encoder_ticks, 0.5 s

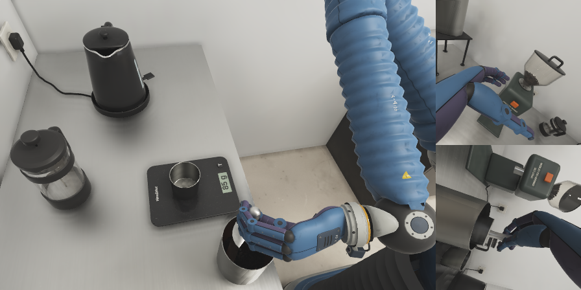R joints -34 140 58 142 40 -94 50, 606 -208 190, 57 -71 -40, 82 55 19, 4, tips 15 34 145, 23 58 142, 5 48 142, -10 49 137. L joints 95 38 -40 128 49 -100 139, 639 89 412, 59 -75 -30, -75 -65 15, 116, tips 15 27 139, 23 -111 142, 6 -111 142, -11 -112 137. Torso joints 240. Camera 740 -33 641, -20 -58 -79, -97 22 8
1661,3642,2708,3659,2508,979,2617,4,15,34,145,23,58,142,5,48,142,-10,49,137,3130,2479,1598,3503,2605,911,3631,116,15,27,139,23,-111,142,6,-111,142,-11,-112,137,240

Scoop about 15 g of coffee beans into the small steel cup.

1658,3601,2736,3639,2582,1043,2617,0,15,53,142,21,41,134,5,42,139,-10,46,136,3130,2479,1597,3503,2605,912,3630,116,15,27,139,23,-111,142,6,-111,142,-11,-111,137,240
